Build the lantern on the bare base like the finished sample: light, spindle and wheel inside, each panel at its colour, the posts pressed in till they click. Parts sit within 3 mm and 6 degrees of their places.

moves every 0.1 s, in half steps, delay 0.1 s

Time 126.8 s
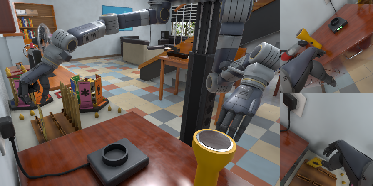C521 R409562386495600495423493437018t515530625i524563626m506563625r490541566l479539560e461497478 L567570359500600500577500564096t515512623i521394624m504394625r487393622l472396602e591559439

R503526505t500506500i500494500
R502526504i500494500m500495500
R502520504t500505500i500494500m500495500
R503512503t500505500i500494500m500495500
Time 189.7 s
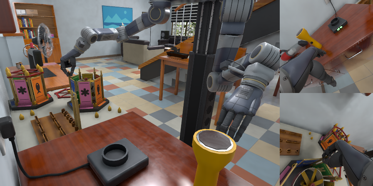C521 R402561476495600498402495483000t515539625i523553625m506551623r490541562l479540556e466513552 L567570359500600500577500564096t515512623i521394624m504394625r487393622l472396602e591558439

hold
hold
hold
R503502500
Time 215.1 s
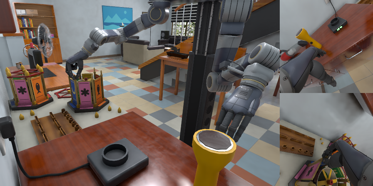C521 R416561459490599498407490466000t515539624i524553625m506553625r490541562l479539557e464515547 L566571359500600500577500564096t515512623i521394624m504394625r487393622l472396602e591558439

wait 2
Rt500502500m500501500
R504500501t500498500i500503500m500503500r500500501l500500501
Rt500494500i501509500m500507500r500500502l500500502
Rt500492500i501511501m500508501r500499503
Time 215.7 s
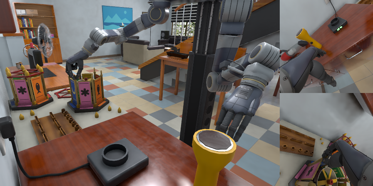C521 R416561459490599498407490466001t515539624i524554626m506555625r490541563l479539557e464515547 L566570359500600500577500564096t515512623i521394624m504394625r487393622l472396602e591558439

Ri500507500m500507501r500500502l500500502
Rm500506501r500500502
Rm500502500r500500501
R502490501
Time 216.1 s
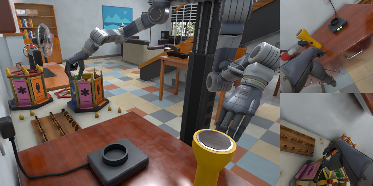C521 R416561459490599498407490466017t515532624i524563626m506564625r490541566l478539559e464515547 L567570359500600500577500564096t515512623i521394624m504394625r487393622l472396602e591558439

R502478501m500499500
R502460501m500499500
R500440500e484468500
R502438501e483464499
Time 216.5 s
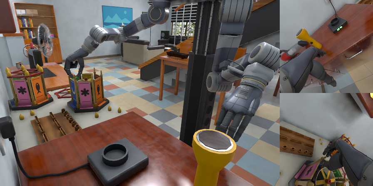C521 R416554459490599498407490466016t515531624i524563625m506563625r490541566l478539559e462511547 L566570359500600500577500564096t515512623i521394624m504394625r487393622l472396602e591558439

R503452500
R503472500
R502488501
hold
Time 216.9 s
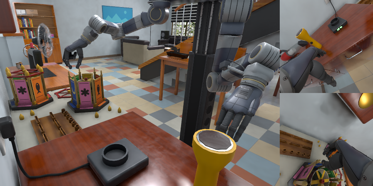C521 R416546459490599498407490466016t515531624i524563625m506563625r490541566l478539559e460508547 L567570359500600500577500564096t515512623i521394624m504394625r487393622l472396602e591558439

hold
hold
B500498501
B500490504
B501480509
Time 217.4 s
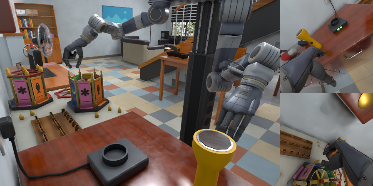C521 R416545459490599498407490465016t515531624i524563625m506563625r490541566l478539559e459508548 L567571360500600500577500564096t515512623i521394624m504394625r487393622l472396602e590558440

R498502506498500499500 B501469513
B501460517
B502453521
B503447524
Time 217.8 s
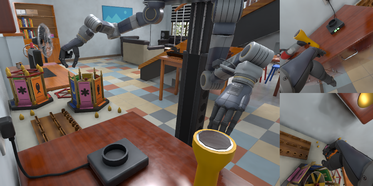C521 R408546463490600497408490461016t515531624i524563625m506563625r490541566l478539559e445508554 L562571371500600500574500568096t515512623i521394624m504394625r487393622l472396602e581558454

B503442525
B502439526
B502439527
B503440527
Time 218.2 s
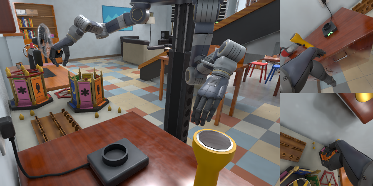C521 R392546469491600497412490454016t515531624i524563625m506563625r490541566l478539559e421508563 L554571389500600500568500573096t515512623i521394624m504394625r487393622l472396602e566558474

B503442525
B502446523
B502453521
B502460518
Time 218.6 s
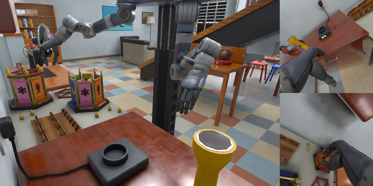C521 R376546474491600496415490447016t515531624i524563625m506563625r490541566l478539559e400508569 L543570407500600500562500578096t515512623i521394624m504394625r487393622l472396602e550558491

B501469514
B500479510
B500489505
hold
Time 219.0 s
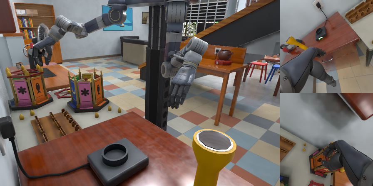C521 R369546476492600495418490444016t515531624i524563625m506563625r490541566l478539559e390508571 L538570415500600500559500581096t515512623i521394624m504394625r487393622l472396602e543558498

hold
hold
hold
hold
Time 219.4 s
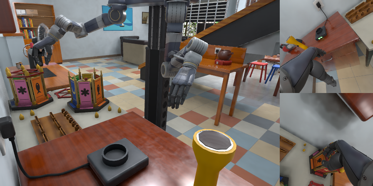C521 R369546475491600496418490444016t515531624i524563625m506563625r490541566l478539559e391508571 L539571415500600500559500581096t515512623i521394624m504394625r487393622l472396602e543558498

hold
R502498501
hold
hold
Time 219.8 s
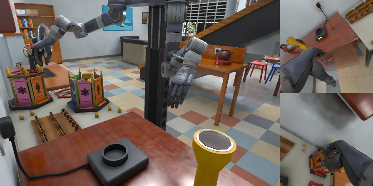C521 R369546476491600495418490444016t515531624i524563625m506563625r490541566l478539559e391508571 L539570415500600500559500581096t515512623i521394624m504394625r487393622l472396602e543558498

R508504509t500491500i500508500m500508500
R516510519500502500500m500509500
R525522532500508500500i500507500
R533534541501514498500
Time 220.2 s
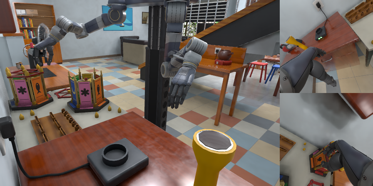C521 R371547478491600496417490445031t515524624i524570626m506570625r490541566l478539559e392511574 L539570415500600500559500581096t515512623i521394624m504394625r487393622l472396602e543558498

R534546553501522496500e522530527
R533556560501528496500e525534529
R527564564503532497500e532542530
R520568566501534496500e538544529
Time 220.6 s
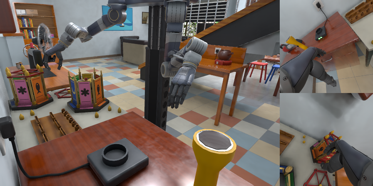C521 R378559490493600498408493461034t515523624i524571626m506572625r490541566l478539559e398519581 L539571415500600500559500581096t515512623i521394624m504394625r487393622l472396602e543558498

R511570567501534496500e540538534
R504574566502534494500e543536533
R500574565502532494500e542532531
R497570563501532496500e539526528
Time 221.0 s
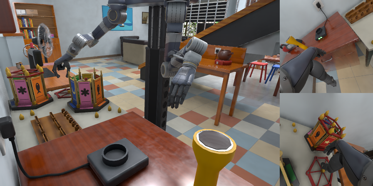C521 R380575505497600500401497487034t515523624i524571626m506572625r490541566l478539559e408527589 L539570415500600500559500581096t515512623i521394624m504394625r487393622l472396602e543558498

R492562556500528497500
R493556549500524497500
R494548542500518497500
R494540535501510498500
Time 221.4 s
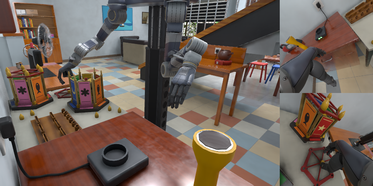C521 R378589517500600500400500507034t515523624i524571626m506572625r490541566l478539559e416531594 L539570415500600500559500581096t515512623i521394624m504394625r487393622l472396602e543558498

R496528523501506498500
R500518513500502500500
R499508507
R500500503
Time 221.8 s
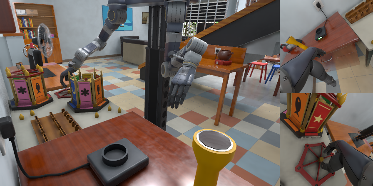C521 R377595521500600500401500511034t515523624i524571626m506572625r490541566l478539559e418532595 L539570415500600500559500581096t515512623i521394624m504394625r487393622l472396602e543558498

hold
hold
hold
R502510501
R500520500t500505500i500495500m500496500
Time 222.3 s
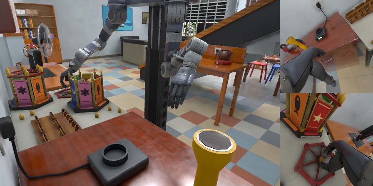C521 R377596521500600500401500511034t515523624i524571626m506572625r490541566l478539559e418532595 L539570415500600500559500581096t515512623i521394624m504394625r487393622l472396602e543558498

R500526500i500494500m500495500e497504495
R502526501t500505500i500494500m500495500e497502495
R502520501t500504500i500494500m500495500
R502514501t500504500i500494500m500495500
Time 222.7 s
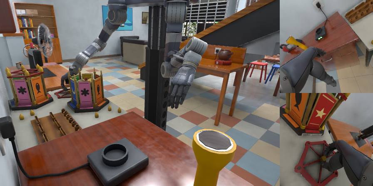C521 R377602521500600500401500511022t515528624i524564626m506566625r490541566l478539559e418533594 L539570415500600500559500581096t515512623i521394624m504394625r487393622l472396602e543558498

Rt500504500i500494500m500495500
Rt500504500i500494500m500495500
Rt500504500m500495500
Rt500499500i499499500m500495500
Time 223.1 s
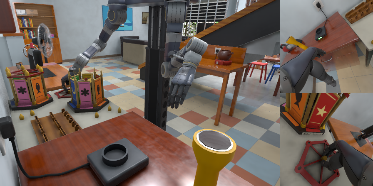C521 R377603521500600500401500511014t515530625i524558626m506560626r490541566l478539559e418533594 L539570415500600500559500581096t515512623i521394624m504394625r487393622l472396602e543558498

Rt500506499i499496499m500498499
Rt501512497i498494498m500497498r500500497l501500498
R502498501t501513496i499494498
R502488501r500500497l501501497
R502472501t501512497i499492498m500494498r500500497
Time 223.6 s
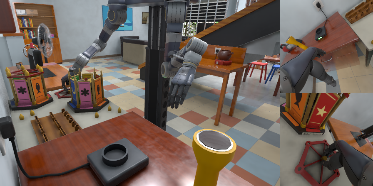C521 R377602522500600500401500511012t515532624i524558626m506560626r490540564l479539558e418533595 L539570415500600500559500581096t515512623i521394624m504394625r487393622l472396602e543558498

R500450500500496500500r500500497l501500498
R503430500500490500500m500493497r500500497l500500498
R503414500500480500500e481458526
R504406498500474500500t502515496i498492497r500500497l500500498e477446530
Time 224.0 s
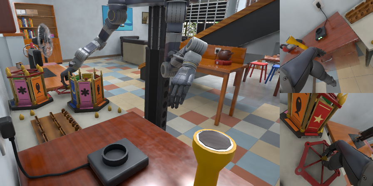C521 R377590521500600500400500505012t514531625i524557626m507560625r490540560l479540555e416527599 L539570415500600500559500581096t515512623i521394624m504394625r487393622l472396602e543558498

R510402495500468500500t503516495m499493497l500501498e478444529
R516402487500466500500t503517495i498492497r500501497l500501498e479446524
R522402480500466500500l500501498e476444516
R528406474500466500500i498491497e472446508
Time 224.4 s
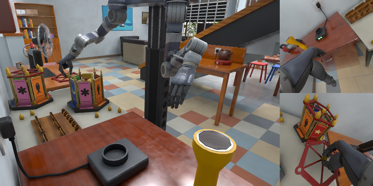C521 R379568519500600500402500481012t515532625i524557626m506559625r490541557l478541552e411514604 L539570415500600500559500581096t515512623i521394624m504394625r487393622l472396602e543558498

R534412466500464500500r499501499l500501499e470452495
R541418458498464499500e466456482
R550432448498466499500
R559446440500466500500t502516495r500501499
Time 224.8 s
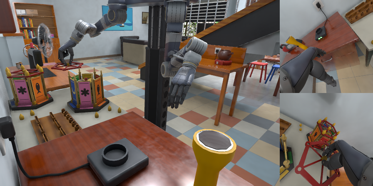C521 R387549511500600500411500455011t515532625i524558626m506560625r490542556l478542551e403505600 L539571415500600500559500581096t515512623i521394624m504394625r487393622l472396602e543558498

R567464433500466500500
R571480432500466500500e456490431
R572494433500466500500e460494430
R573504436498466499500e470502427
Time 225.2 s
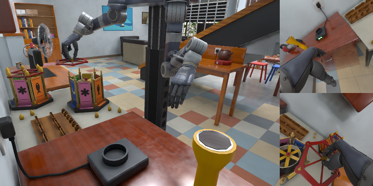C521 R402543496499600500426500433011t515532625i524558626m506560625r490543556l478542551e393503585 L539570415500600500559500581096t515512623i521394624m504394625r487393622l472396602e543558498

R569514443498472499500e477510431
R563518451500478500500
R555518460500486500500
R547518469500492500500
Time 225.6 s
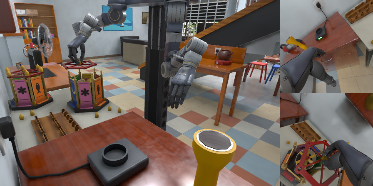C521 R417546483500600500441500419011t515532625i524558626m506560625r490543556l478542551e389506569 L539570415500600500559500581096t515512623i521394624m504394625r487393622l472396602e543558498

R532516480
R519510490
R508504496
R504500501498500499500
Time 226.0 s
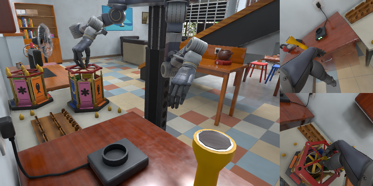C521 R423549479500600501443500418011t515532625i524557626m506560625r490543556l478542551e389508562 L539571415500600500559500581096t515512623i521394624m504394625r487393622l472396602e543558498

hold
hold
hold
R502504504497502500500
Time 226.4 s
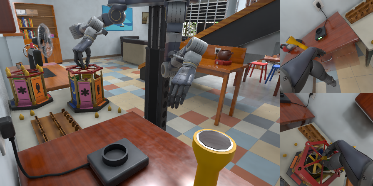C521 R423549479500600500443500418011t515532625i524557626m506560625r490543556l478542551e389508563 L539570415500600500559500581096t515512623i521394624m504394625r487393622l472396602e543558498

R503506505493504499500
R502504504
R502502504e499496504
R502504501
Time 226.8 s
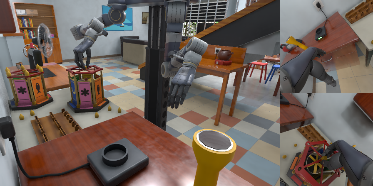C521 R423550480501600497441498419011t515532625i524557626m506560625r490543556l478542551e390510565 L539570415500600500559500581096t515512623i521394624m504394625r487393622l472396602e543558498

R502508501
R502512501
R502514501
R502516501
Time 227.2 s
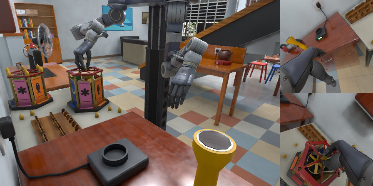C521 R423553480501600497441498419011t515532625i524557626m506560625r490543556l478542551e391511565 L539571415500600500559500581096t515512623i521394624m504394625r487393622l472396602e543558498

R502516501
R502516501
R502514501
R502508501
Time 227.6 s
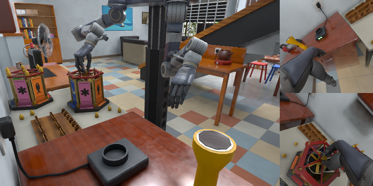C521 R423557480501600497441498419011t515532625i524557626m506560625r490543556l478542551e391512566 L539570415500600500559500581096t515512623i521394624m504394625r487393622l472396602e543558498

hold
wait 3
R502500501t502508498i499495498m500497499
R502502501t499500500i500499500m500499500
Rt500498500i500502500m500502500
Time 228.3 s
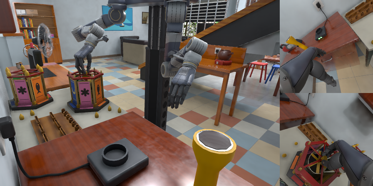C521 R423557480501600497441498419012t515531625i525558626m506560626r490543556l478542551e392513567 L539570415500600500559500581096t515512623i521394624m504394625r487393622l472396602e543558498

Rt500497500i500503500m500503500
Rt500497500i500504500m500504500
Rt500493500i499511500m500508500r500499502l500499501
Rt500496500i499509500m500506500r500498506l501498505
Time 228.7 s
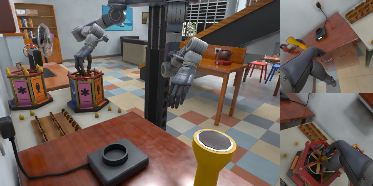C521 R423558480501600497441498419019t514528625i525561626m506563626r490543556l478542551e392513567 L539571415500600500559500581096t515512623i521394624m504394625r487393622l472396602e543558498

Ri499506499r500499505l500499503
Ri500501499r500499503l501498505
Rr500500502l500499504
R502494501r500500502
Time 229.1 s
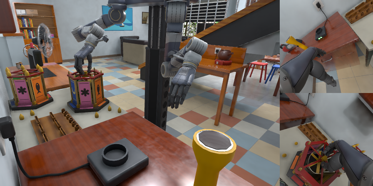C521 R423558480501600497441498419029t514525625i524569625m506569626r490541561l478539557e392513567 L539570415500600500559500581096t515512623i521394624m504394625r487393622l472396602e543558498

R502484501r500500502
R508474499r500500502l501500501
R518470497r500500502l501500501e492488472
R536466488500498500500t501499500i500501500m500501500r500500502e491490448
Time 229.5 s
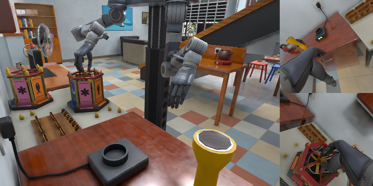C521 R425553479501600497441498419029t514525625i524568625m506569626r490541564l479539559e390511563 L539571415500600500559500581096t515512623i521394624m504394625r487393622l472396602e543558498

R561464478500496500500r500500502e497498416
R577476471500494500500e508504394
R587494466500494500500e522510385
R588516464502494501500e528518393
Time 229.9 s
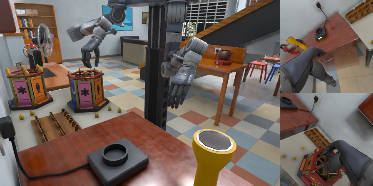C521 R440548473501600497445498417031t515524625i524569625m506569626r490541566l479539559e392512542 L539571415500600500559500581096t515512623i521394624m504394625r487393622l472396602e543558498

R581540463503494500500e537522410
R567560465501492498500
R550574469500492500500
R533586473500492500500e525528482
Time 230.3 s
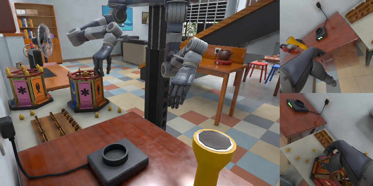C521 R455561465501600499449499414031t515524625i524569625m506569626r490541566l479539559e400518527 L539571415500600500559500581096t515512623i521394624m504394625r487393622l472396602e543558498

R521592476500492500500e518524494
R509594484500492500500e513526506
R501594493500492500500e510524513
R498584499e508522515
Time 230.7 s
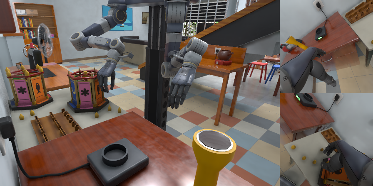C521 R458582460500600500455500411031t515524625i524569625m506569626r490541566l479539559e404524527 L539571415500600500559500581096t515512623i521394624m504394625r487393622l472396602e543558498

R499568502500498500500
R500550503500498500500
R500530503
R500514503
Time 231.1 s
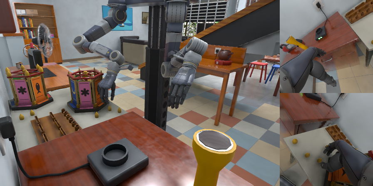C521 R458594461500600500456500410031t515524625i524569625m506569626r490541566l479539559e406527529 L539571415500600500559500581096t515512623i521394624m504394625r487393622l472396602e543558498

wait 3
R502500501
hold
hold
R499500502
R500512503
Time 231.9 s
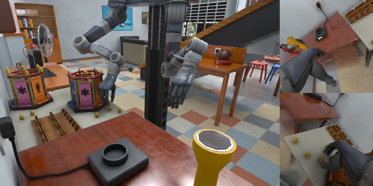C521 R458595460500600500456500410031t515524625i524569625m506569626r490541566l479539559e406528529 L539571415500600500559500581096t515512623i521394624m504394625r487393622l472396602e543558498

R500526503t500506500i500496500m500495500
R500534503t500507500i500495500m500494500e506508500
R500534503t500507500i500495500m500494500e507508498
R502528501t500506500i500495500m500494500e507508501
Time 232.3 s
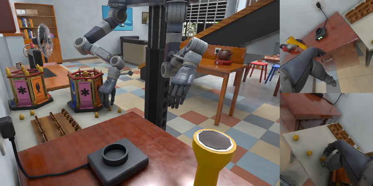C521 R458602461500600500456500410020t515530625i524565625m506564626r490541566l479539559e407530529 L539571415500600500559500581096t515512623i521394624m504394625r487393622l472396602e543558498

R502518501t500506500i500495500m500494500
R500508503t500506500i500495500m500494500
Rt499500499i500494500m500499499
Rt500506498i499498499m500497498
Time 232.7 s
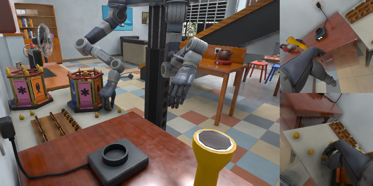C521 R458604461500600500456500410014t515532626i524561626m506560627r490541566l479539559e408531530 L539571415500600500559500581096t515512623i521394624m504394625r487393622l472396602e543558498

Rt500510497i499498499m500496498r500500497l500500498
Rt501509498i499500499m500497499
Rt501507498r500500497l500500497
Ri499497499r500500497
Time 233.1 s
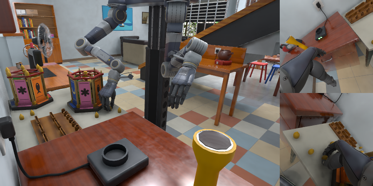C521 R458604461500600500456500410013t515533625i524562626m506561626r490540563l479539557e408531530 L539571415500600500559500581096t515512623i521394624m504394625r487393622l472396602e543558498

Rr500501498l500501498
hold
R499500502
hold
hold
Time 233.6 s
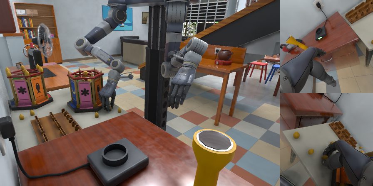C521 R458604461500600500456500410013t516533625i523562626m506561626r490541561l478540555e408531530 L539571415500600500559500581096t515512623i521394624m504394625r487393622l472396602e543558498

R500486503m500496498r500500499l501500499
R502468501t500507498
R500442500
R499420502500504500500e482474490
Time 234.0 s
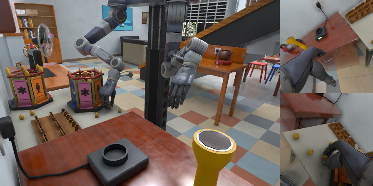C521 R458599461500600500456500410013t516533625i523562626m506561626r490541560l479540555e407529530 L539571415500600500559500581096t515512623i521394624m504394625r487393622l472396602e543558498

R500406503500510500500e487474484
R502398501500516500500i500496499r500501499l500500499e497480479
R500396506500522500500e502484476
R494400513500524500500e504484474
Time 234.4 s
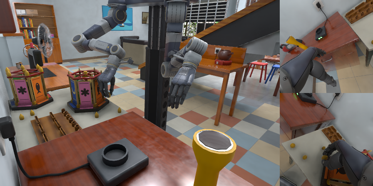C521 R458578461501600500447500415013t516533625i524561626m506561626r490542560l479540554e405524525 L539570415500600500559500581096t515512623i521394624m504394625r487393622l472396602e543558498

R482404524500526500500e497486485
R468410538502526501500e491486498
R450424550502526501500e482486519
R435440555500526500500e472488539
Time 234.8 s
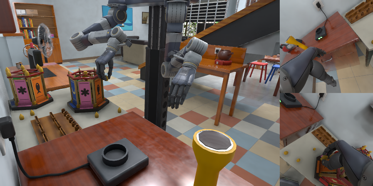C521 R452557467500600500432500427013t516533625i524561626m506561626r490542559l479540554e403521526 L539571415500600500559500581096t515512623i521394624m504394625r487393622l472396602e543558498

R424458559500526500500e461476556
R417472561502526501500e443446567
R413484560502526501500e443424577
R411494558500526500500e451416589
